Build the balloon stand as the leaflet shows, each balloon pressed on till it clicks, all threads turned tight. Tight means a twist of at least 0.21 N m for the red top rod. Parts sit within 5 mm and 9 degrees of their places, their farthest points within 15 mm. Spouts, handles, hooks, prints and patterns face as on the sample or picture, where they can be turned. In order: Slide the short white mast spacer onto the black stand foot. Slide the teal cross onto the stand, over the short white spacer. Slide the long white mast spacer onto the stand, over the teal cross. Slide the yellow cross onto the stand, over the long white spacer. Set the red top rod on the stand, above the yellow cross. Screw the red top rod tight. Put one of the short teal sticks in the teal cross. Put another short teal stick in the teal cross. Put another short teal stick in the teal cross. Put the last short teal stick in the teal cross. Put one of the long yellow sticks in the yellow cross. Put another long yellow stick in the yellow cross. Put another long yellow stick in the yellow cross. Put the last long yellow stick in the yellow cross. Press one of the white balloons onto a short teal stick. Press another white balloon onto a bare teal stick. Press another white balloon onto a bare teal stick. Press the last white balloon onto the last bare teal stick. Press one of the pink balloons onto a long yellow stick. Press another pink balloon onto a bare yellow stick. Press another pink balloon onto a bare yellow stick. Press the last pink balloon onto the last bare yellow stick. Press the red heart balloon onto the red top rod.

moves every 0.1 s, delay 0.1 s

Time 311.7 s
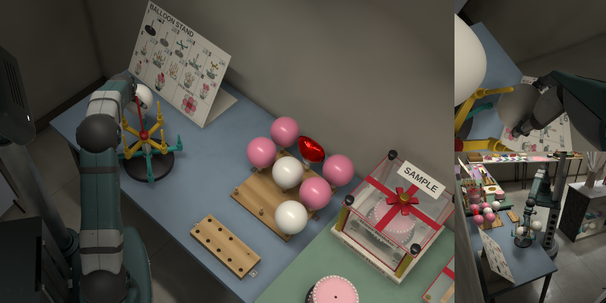C555 R420843550536591521449500586089t512495624i521599625m504597625e421750439

Rt500498500i500502500m500502500
R500497499t500496499i500504500m500504500
R500494499t501495499i500506499m500509500
R500489500500500500500t502495499
R500483500m500504500
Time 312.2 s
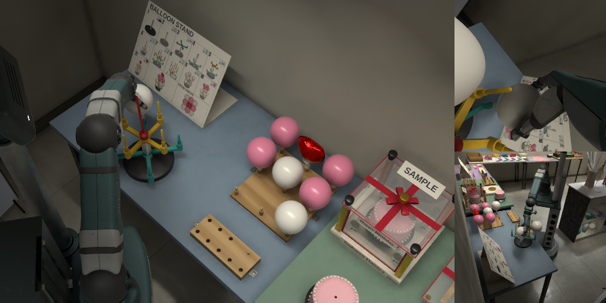C555 R420841550536591521449501586096t512489623i522605624m504605625e421749438

R500478500t502499500
R500481500
R500487500i500499500
R500493500
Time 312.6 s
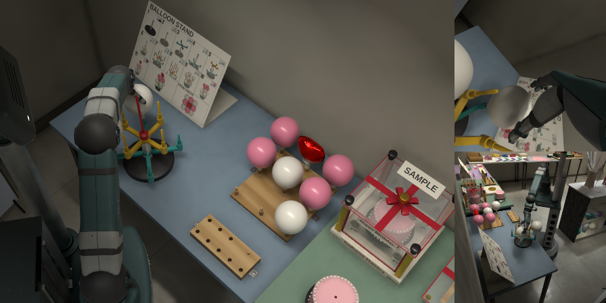C555 R420833550536591521449500586096t514487623i522606624m504607625e421746436

hold
hold
hold
hold
R501494499
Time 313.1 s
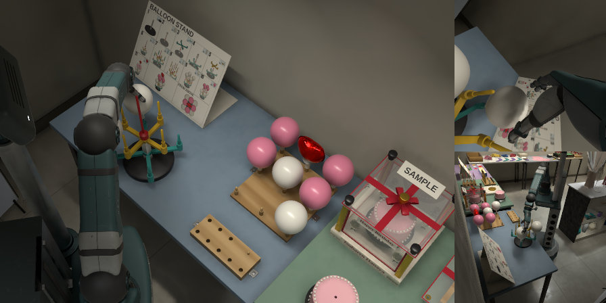C555 R420832550536591521449500586096t515487623i522605624m504607625e421746435

R502487499
R506481497500501500500
R513479494500502500500
R523482488500504500500
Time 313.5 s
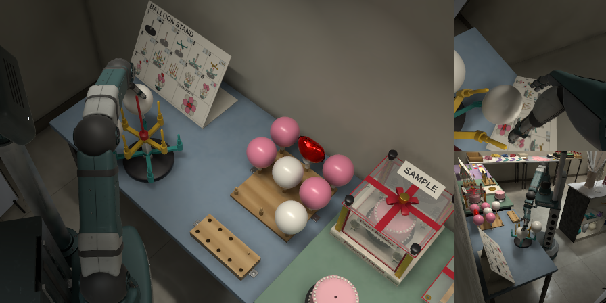C555 R423825548536591520450501587096t515487623i522605624m504607625e422743432

R533487484500506500500
R542494480500507500500
R546501478500508500500
R548506477500508500500
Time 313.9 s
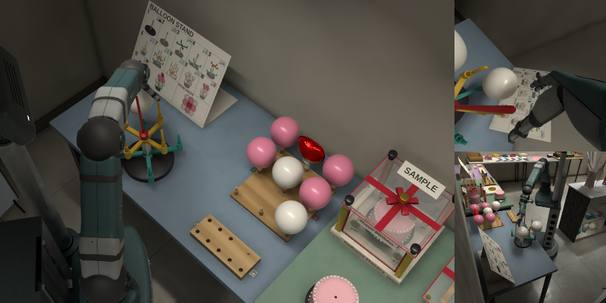C555 R439822540538591517459500591096t515487623i522605624m504607625e428737426

R549507477500509500500
R550508477500509500500
R550508477500509500500
R550509477500509500500
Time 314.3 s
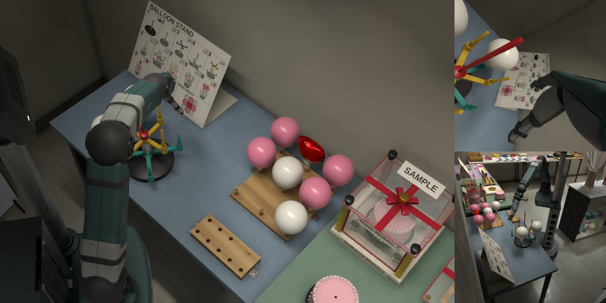C555 R459826530540591512471500596096t515487623i522605624m504607625e434735421

R550509477499509500500
R550508477499509499500
R549508476500509499500
R550508476500510500500
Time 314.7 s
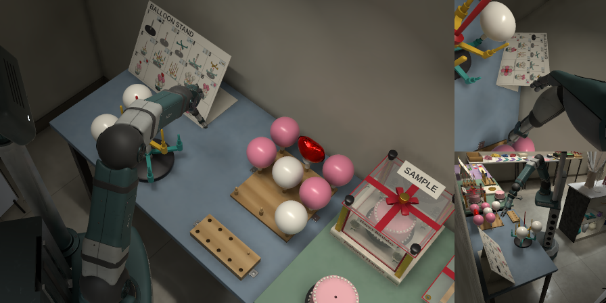C555 R480829520541591506485500599096t515487623i522605624m504607625e440734418

R550509476500510500500
R550509477500510499500
R550508477500509499500
R549508476500509500500
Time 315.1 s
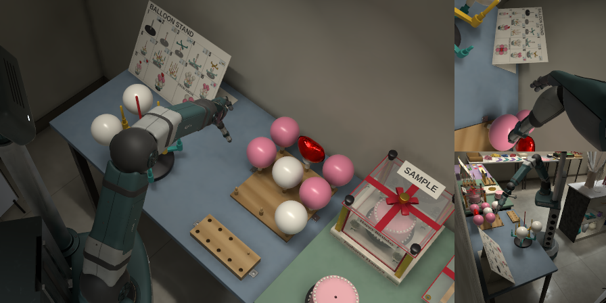C555 R501833511542591500499500600096t515487623i522605624m504607625e447735417

R550508476500510500500
R550509476500510500500
R550509476500509499500
R548511476500509499500
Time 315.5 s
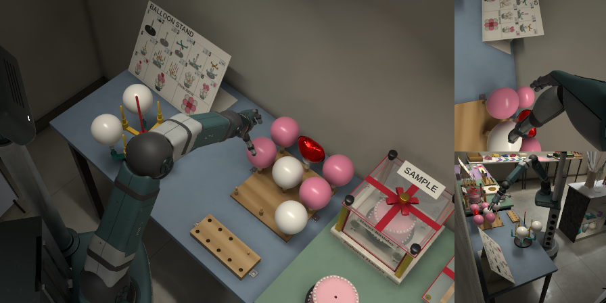C555 R521837500541591494514500599096t515487623i522605624m504607625e455738416

R547514477500508499500
R542520480500507500500
R535524483500506500500
R525528488500504500500
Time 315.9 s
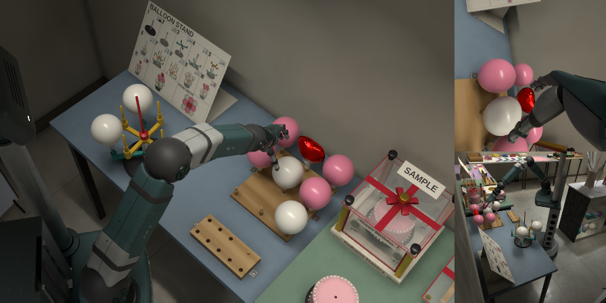C555 R539845492541591490525500597096t515487623i522605624m504607625e465744417

R515530492500502499500
R507529496500501499500
R502526498
R500521499
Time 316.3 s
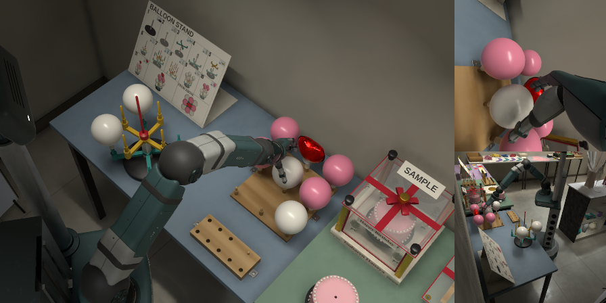C555 R543857490541591489527500596096t515487623i522605624m504607625e470750420

R499516500
R500508500
hold
hold
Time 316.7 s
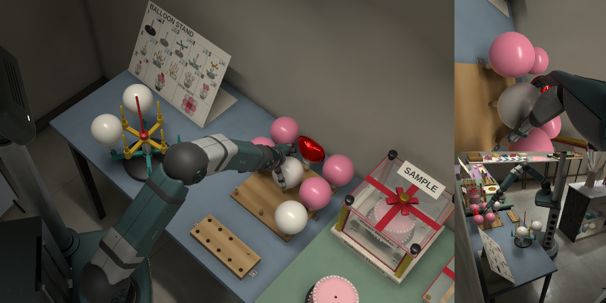C555 R543862490541591489527500596096t515487623i522605624m504607625e471753421

hold
Rt500505501i500490501m500495500
hold
Rt500507501i500492501m500495500
Rt500503501i500499501m500495500
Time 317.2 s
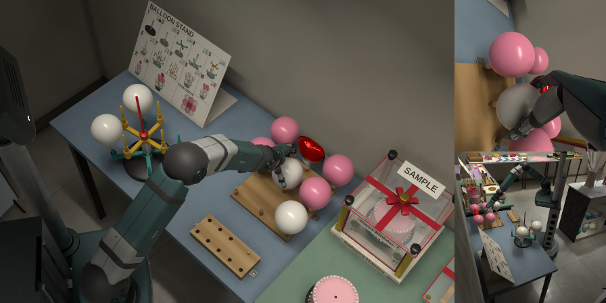C555 R543862490541591489527500596095t515490623i522599625m504602625e471753421

Rm500495500
Rm500495500
Rm500495500
Ri499499500m500499500
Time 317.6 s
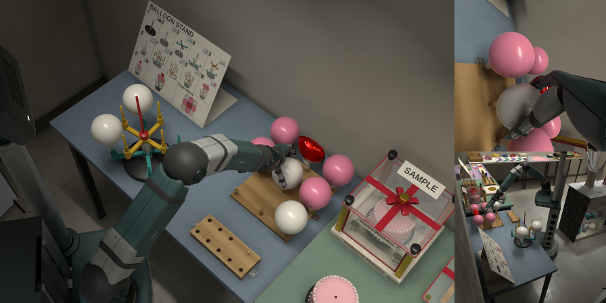C555 R543862490541591489527500596092t515491624i522599625m504596625e471753421

Rt500507502i499497501
Rt500511502i500494501m500498500
Rt501515502i500491501m500496500
Rt501513502m500495500
hold
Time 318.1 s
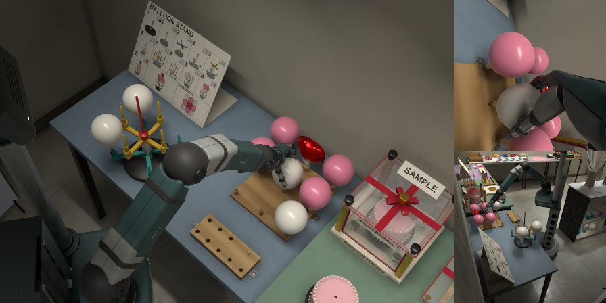C555 R543862490541591489527500596087t515495625i521598625m504596625e471753421

Rt500511502i500491502
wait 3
R500493500
R500486500
R499477500
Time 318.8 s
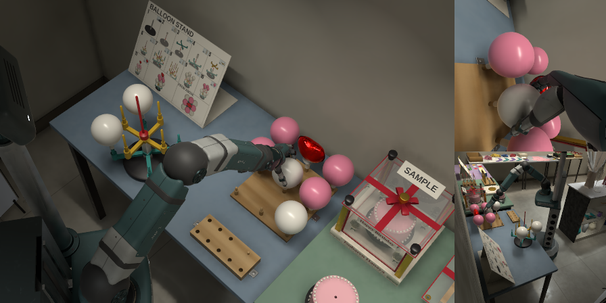C555 R543860490541591489527500596084t514496625i522596626m504595625e470751420

R497470500500500500500
R490465500500499500500
R481462500500498500500m500496500
R468464501500496500500
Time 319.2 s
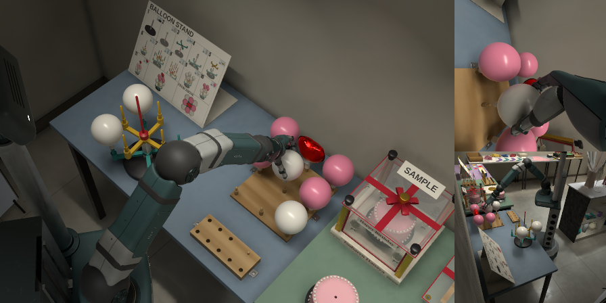C555 R540847490541591489526500597083t514497625i522596626m504594625e464743416

R458468502499494500500
R451475501499493501500
R447480502500492501500
R445485502500492501500
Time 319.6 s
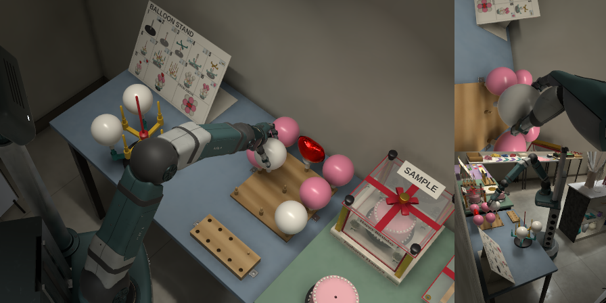C555 R521834491542591493517500599083t514497625i522596626m504594625e451732409

R443489503499491501500
R442492503499490501500
R442492503500490500500
R442492503500489500500
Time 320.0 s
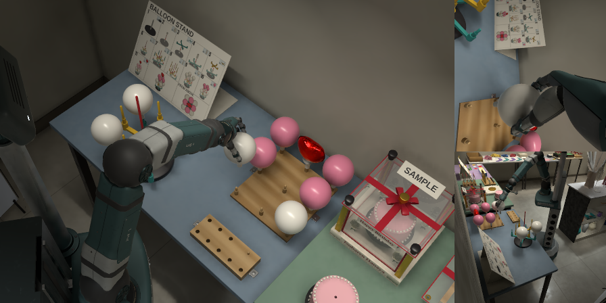C555 R498829492542591498503501600083t514497625i522595626m504594625e440726402

R442493503499489501500
R441494503499489501500
R441493503500488501500
R441493503500488501500
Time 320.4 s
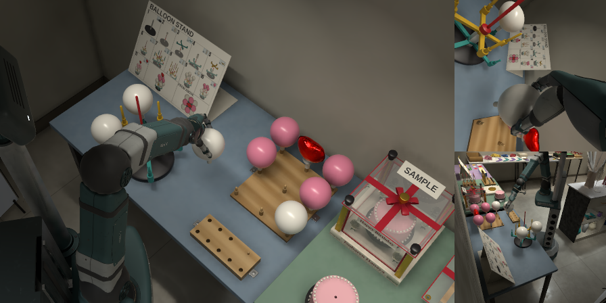C555 R474826493542591505486501599082t514497625i522595626m504594625e432723396

R441493503499487501500
R440495503499487501500
R441499503500487501500
R446505503500488500500
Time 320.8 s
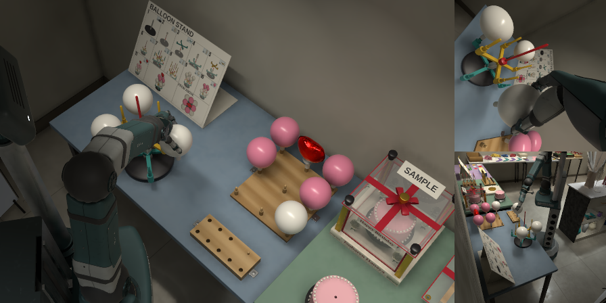C555 R450823494541591512468502595082t514497625i522595626m504594625e426721391

R453512502500489500500
R466520502500493501500
R478525501500496501500
R488523501
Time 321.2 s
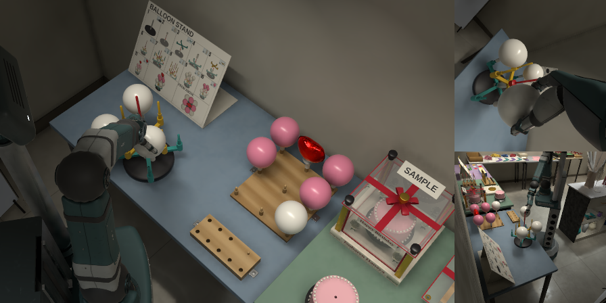C555 R434829494539591517456502590082t514497625i522595626m504594625e425722396

R495517501500499500500
R498509500
hold
hold
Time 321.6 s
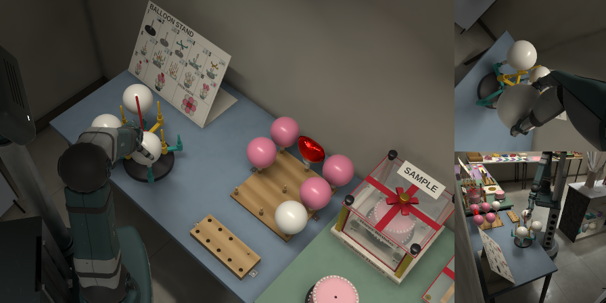C555 R432836495538591518455502589085t514495625i522596626m504594625e425723399

hold
hold
R499502500
R498504501
R498503501
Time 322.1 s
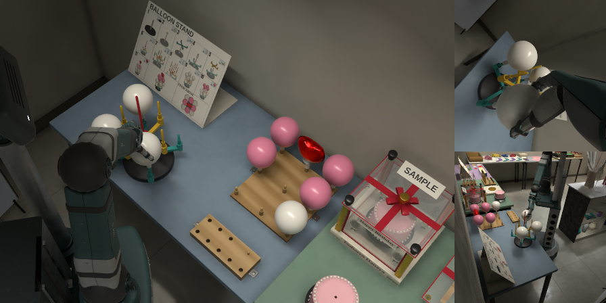C555 R431836495538591518455502589088t514493624i522597626m504595625e425724400

R499501501500500500500
R499502500
R500504500
R500505500
